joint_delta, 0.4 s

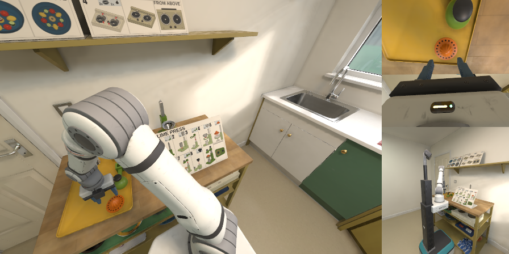R joints -44 28 114 0 38 39, 408 330 101, 0 0 -100, 7 -100 0, 59. Torso joints 564. Base. Camera 0 111 726, 69 -35 -63, -46 -89 0

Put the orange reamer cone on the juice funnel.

R506525499504477491500
